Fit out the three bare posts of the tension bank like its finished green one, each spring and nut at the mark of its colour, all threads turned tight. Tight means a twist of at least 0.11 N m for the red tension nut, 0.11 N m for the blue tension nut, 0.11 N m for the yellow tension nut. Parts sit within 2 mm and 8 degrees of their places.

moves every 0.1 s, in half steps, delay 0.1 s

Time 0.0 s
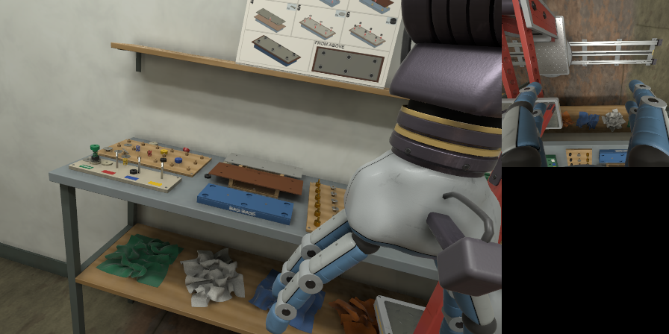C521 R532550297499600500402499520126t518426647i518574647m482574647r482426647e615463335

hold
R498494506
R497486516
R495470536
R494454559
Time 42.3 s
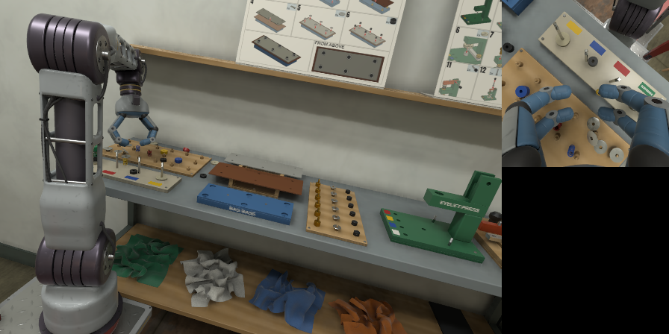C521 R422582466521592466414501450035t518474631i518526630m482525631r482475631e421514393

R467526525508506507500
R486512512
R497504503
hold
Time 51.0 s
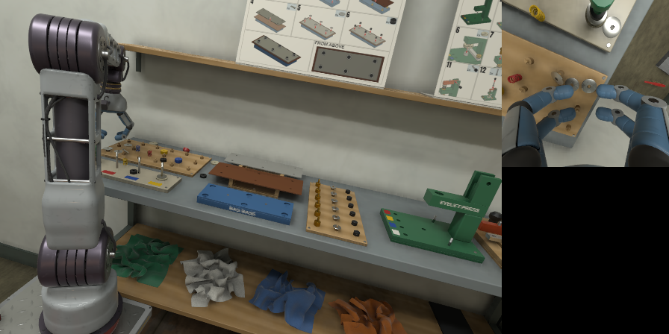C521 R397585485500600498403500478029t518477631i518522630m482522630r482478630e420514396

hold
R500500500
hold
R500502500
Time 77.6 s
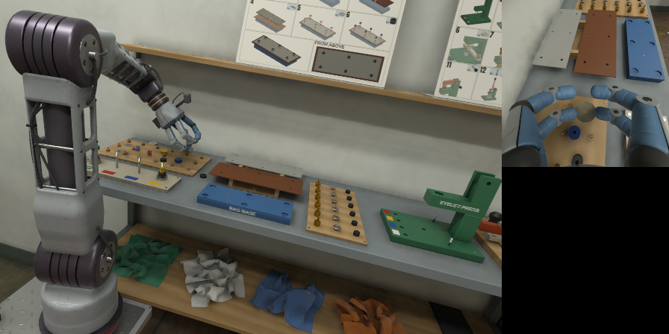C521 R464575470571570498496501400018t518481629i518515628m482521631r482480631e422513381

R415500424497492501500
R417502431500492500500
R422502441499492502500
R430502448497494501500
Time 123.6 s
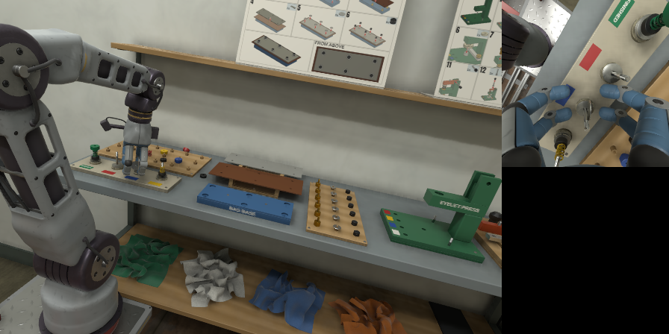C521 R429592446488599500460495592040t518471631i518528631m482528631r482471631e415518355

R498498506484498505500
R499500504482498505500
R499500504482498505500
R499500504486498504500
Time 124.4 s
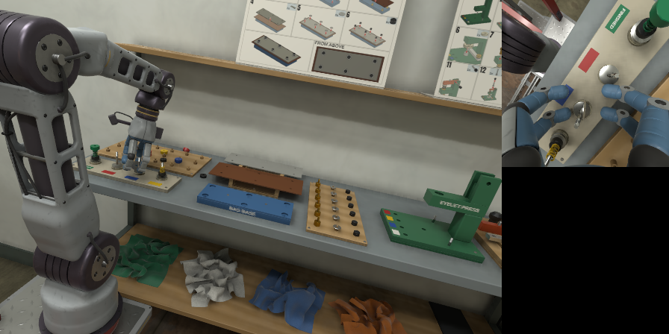C521 R428592447482597481459510590043t518471631i518530631m482529631r482471631e418515368

hold
Rt500501500
R506498502503500499500t500505500i500496500m500496500r500504500
R511498506508500496500t500506500i500495500m500495500r500505500
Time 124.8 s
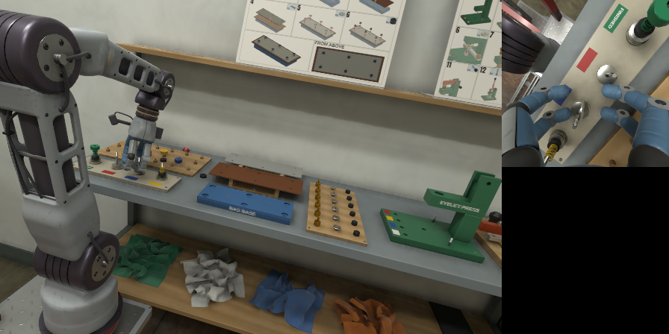C521 R428592447482597481459510590042t518471631i518530631m482529631r482471631e418515369

R516496509513502494500i500495500m500495500r500505500
R520494511514502494500i500495500m500496500r500504500
R517494514514502494500t500499500i500499500m500499500r500501500
R510494514512502495500t500499499i500496499m500497499r500504499
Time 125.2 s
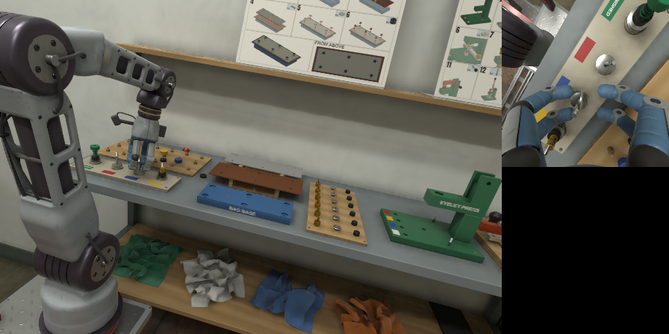C521 R432591450485598490460503591031t518477631i518524631m482524630r482476631e417515366

R504496514508502496500t500499500i500499500m500499500r500501500
R500498513
R496500511t500502499i500496499m500496499r500503499
R494500511t500502500i500501500m500500501r500500501
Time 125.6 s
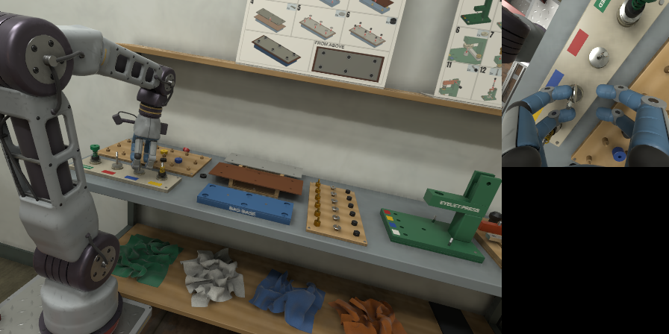C521 R432590452487599494461500592031t518476631i518522630m482523630r482478630e417515365

R495500509i500501500
R497500510m500502501r500499501
Rm500501500r500499500
hold
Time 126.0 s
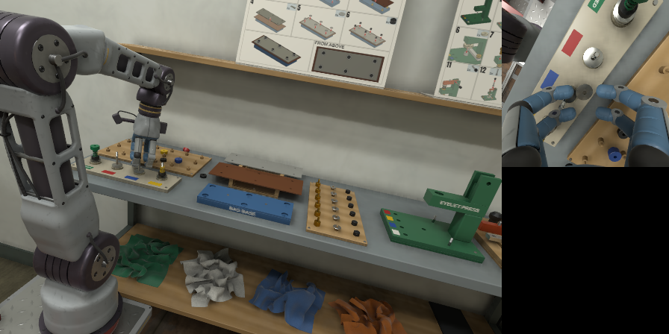C521 R432590454487599494461500592029t518477631i518523630m482523631r482478631e418515367

hold
hold
R500486500
R500468500501504503500
R497450501503516505500
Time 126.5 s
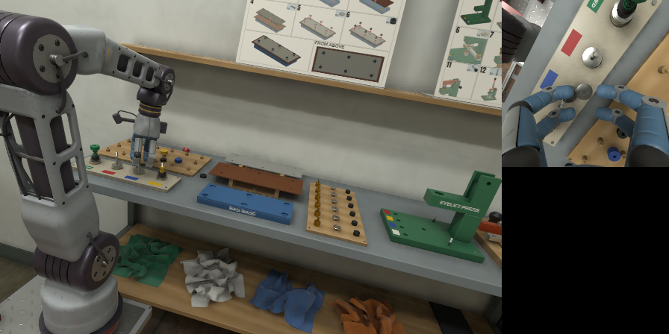C521 R432589454487599494461500592029t518477631i518523630m482523631r482477631e418515367

R496446501505532512500
R491460501506552521500
R491480501505568529500
R491494501502574534500
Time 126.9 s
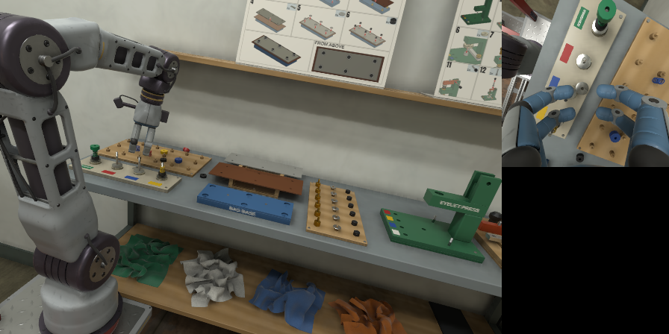C521 R430580455479598501481495598029t518477631i518523630m482523631r482477631e416516364

R491500503500576538500
R489512503496572539500
R489524501493564540500
R493528502494548532500
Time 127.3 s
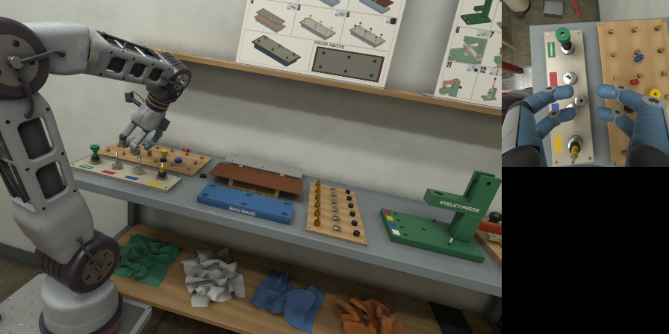C521 R428580456459590517534497594029t518477631i518523630m482523631r482477631e410517361

R496526501495530522500
R497516501497514510500
hold
hold
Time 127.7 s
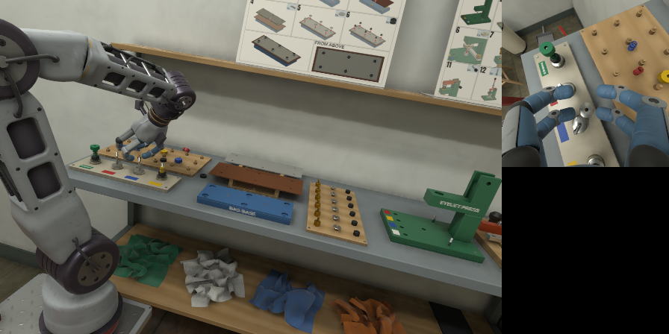C521 R426584456450583525556508583029t518477631i518523630m482523631r482477631e407517362

R501500498500500500500
hold
hold
R500512500503500499500
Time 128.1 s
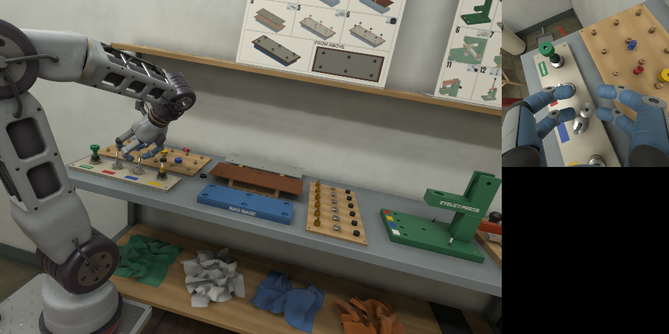C521 R426584456450583526556508582029t518477631i518523630m482523631r482477631e407517362

R498524499505500497500
R498530499505500497500
R499526497
R500520500
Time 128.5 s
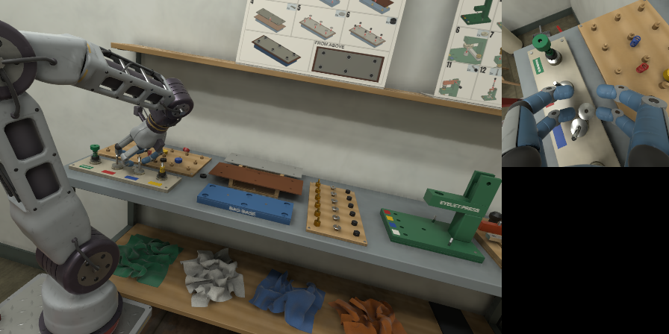C521 R426589456451583528556505583029t518477631i518523630m482523631r482477631e407517361

R500514500
hold
hold
hold
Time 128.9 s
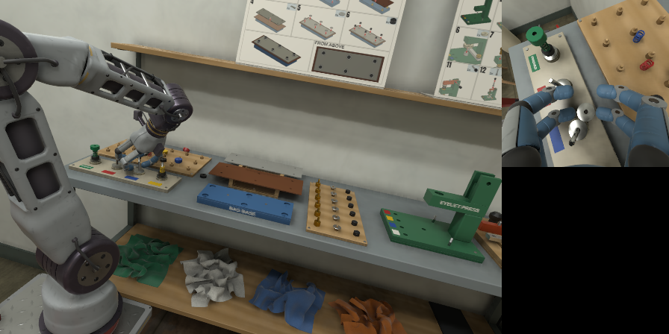C521 R426591456451583528556505583029t518477631i518523630m482523631r482477631e407517362

R500502500t500504500i500497500m500496500r500504500
Rt500505500i500495500m500495500r500505500
Rt500505500m500495500r500505500
Rt500503500i500495500m500496500r500504500
Rt500498500i500499500m500498499r500502499
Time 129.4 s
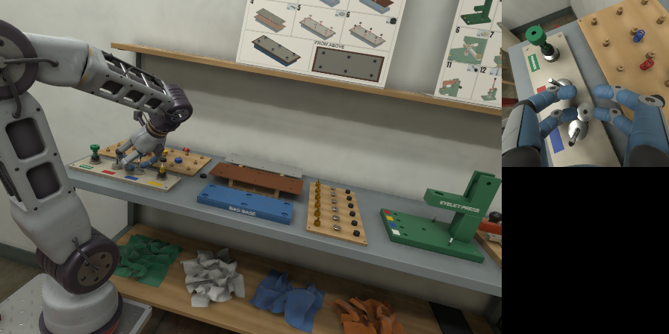C521 R426592456451583528556505583020t518482631i518518630m482519631r482481631e407517362

Rt500499498i500497498m500495497r500505497
Rt500500499i500497498r500506497
R500498500
R500494500t500501500m500495498
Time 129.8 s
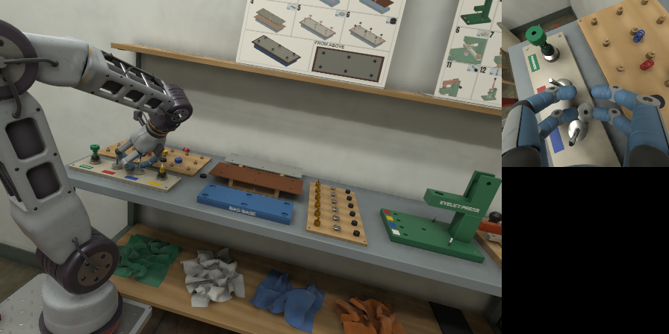C521 R426592456451583528556505583016t518482629i518515629m482518630r482482630e407517362

R500486500
R500476500
R500466500r500505498
R501450498502500501500
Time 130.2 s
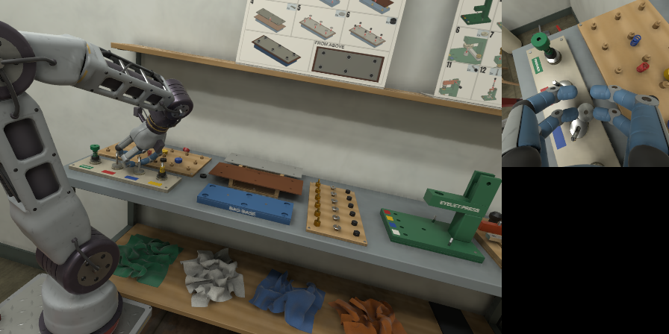C521 R426588456451583528556505583015t518483629i518514628m482518630r482482630e406517361

R504436493505500504500
R512444481513504511500
R520466471520506517500
R520492471520508517500
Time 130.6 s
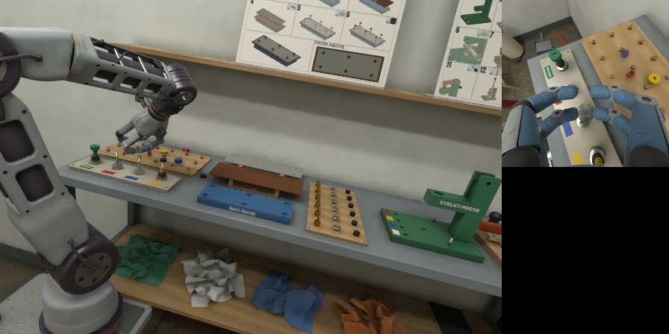C521 R428577453448579534557503582015t518483629i518514628m482518630r482482630e403518359

R516508478515506513500
R508512488508502507500
hold
R500502500500500500500
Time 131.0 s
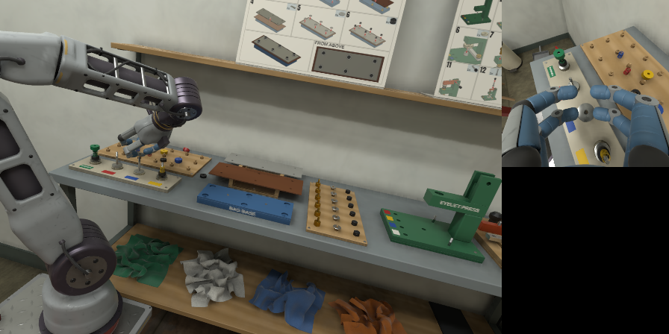C521 R430578450443571542560500580015t518483629i518514628m482518630r482482630e395519362

hold
hold
R498504499
R498508499
R498510499
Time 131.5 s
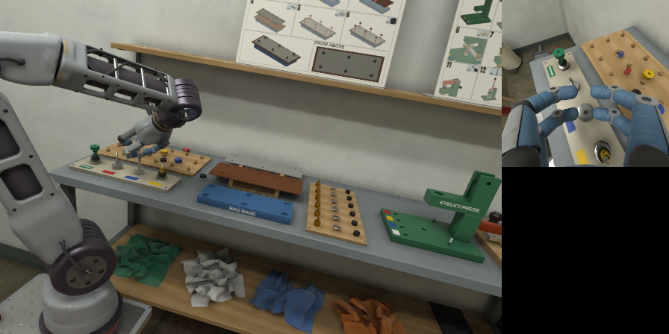C521 R430579450443571542560500580015t518483629i518514628m482518630r482482630e395519362

R500512500
R500512500
R500516500
R500522500
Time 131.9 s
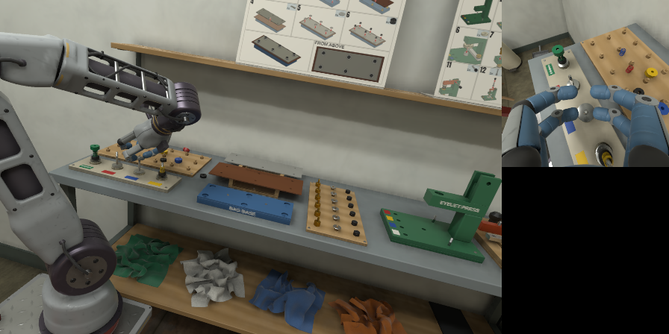C521 R430581450443571542560500580015t518483629i518514628m482518630r482482630e396519362

R500528500
R501532498
R500532500
R500524500
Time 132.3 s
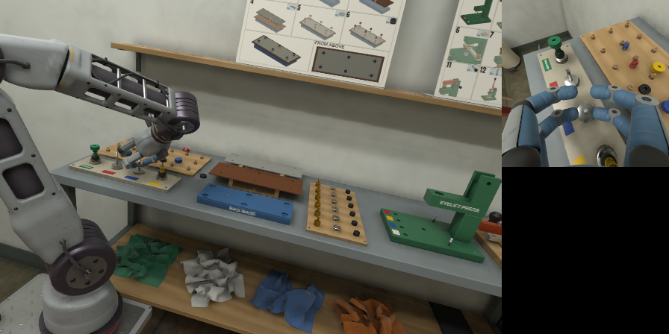C521 R430586449443571542560500580015t518483629i518514628m482518630r482482630e396519363

R500512500
hold
R500502500
hold
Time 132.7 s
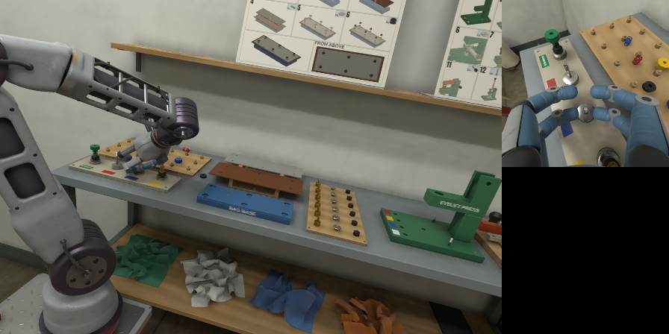C521 R430589450443571542560500580015t518483629i518514628m482518630r482482630e397519363

R500500500
hold
hold
hold
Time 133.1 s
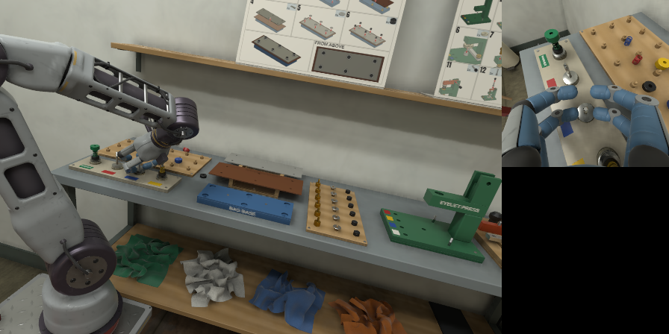C521 R430589450443571542560500580015t518483629i518514628m482518630r482482630e397519363

R500498500t500499500i500502500m500497498r500502498
Rt500496501i500506502m500501500r500498500
R500496500t500495501i500508502m500504500r500496500
R500488500r500495501
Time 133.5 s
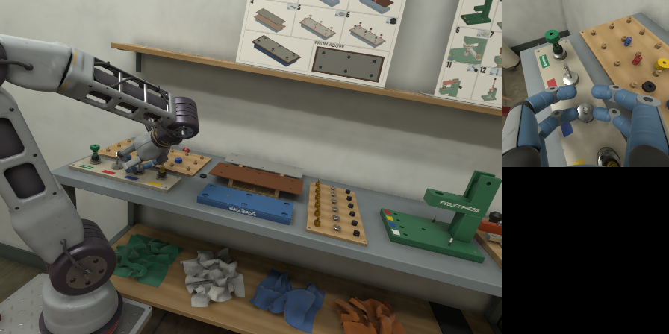C521 R430588450443571542560500580023t518480630i518519630m482519630r482481630e397519363

R500474500
R501454503500498500500r500498500
R501440509499496497500
R508450528497486491500
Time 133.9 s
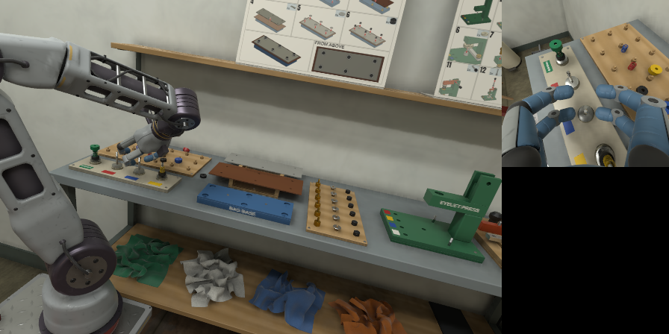C521 R430582450443571542559500581028t518478630i518522630m482522630r482477631e396519362

R513468550495476484500
R522492576493464481500
R523508591492456479500
R526530596490452478500
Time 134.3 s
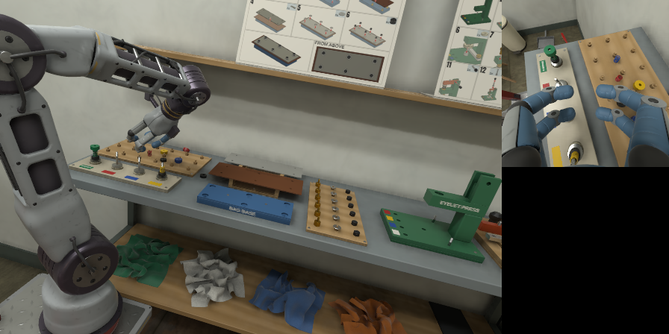C521 R434577463446580525538498592028t518478630i518522630m482522630r482477630e413515372

R522542589492454480500
R516542568494464487500
R511530544496476492500
R507514519
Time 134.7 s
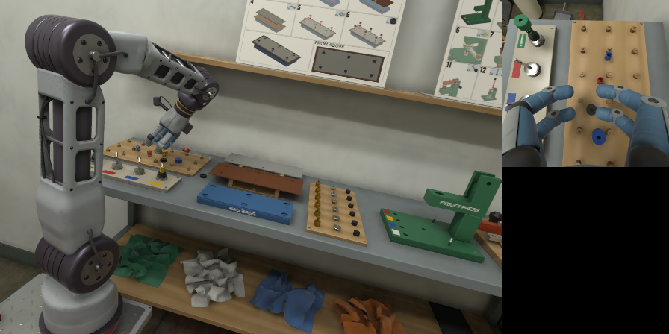C521 R437584476450586507514500599028t518478630i518522630m482522630r482477630e424513389

R502504507
R500500500
hold
hold
R500512500t500501500
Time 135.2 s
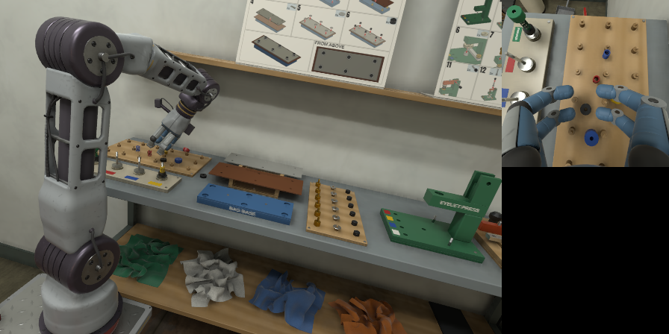C521 R437585478451587506512500599028t518478630i518522630m482522630r482477630e426514392

R500522500t500503499i500496499m500496499r500504499
R500528500t500502500i500499500m500499500r500501500
R498524499i500499500m500499500r500501500
R500520500t500503500i500496499m500496499r500504499
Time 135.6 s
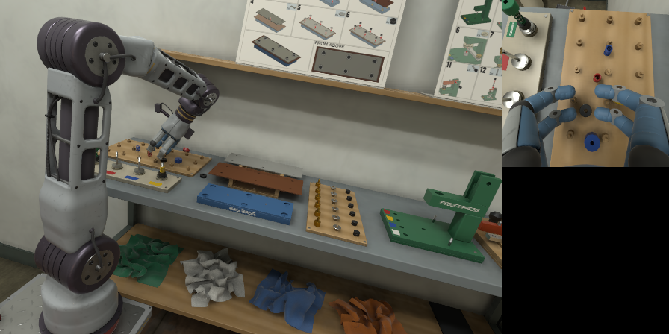C521 R437590478450587506512500599024t518480630i518520630m482520630r482479630e426514393

R500514500t500499500i500499500m500499500r500501500
Rt500499501i500500501m500500501
Rt500498501i500502501m500502501
Rr500499501
